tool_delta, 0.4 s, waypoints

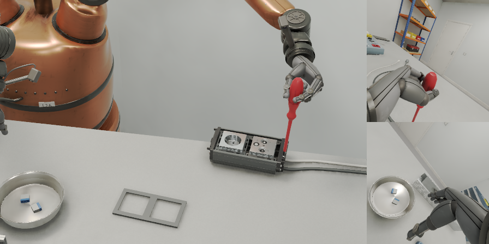R -385 845 930, 0 100 0, -16 0 -99, 81, tips 13 -10 103, 18 89 104, 3 90 105, -11 90 102. L 232 772 1002, -59 29 -75, -79 1 62, 6, tips 17 -26 103, 15 -47 103, 5 -40 53, -9 -36 47. Camera 987, 0 64 77, 100 0 0

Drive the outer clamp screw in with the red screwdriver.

R500500500 L503499498530499490504t499504500i499496500m500500501r500500501
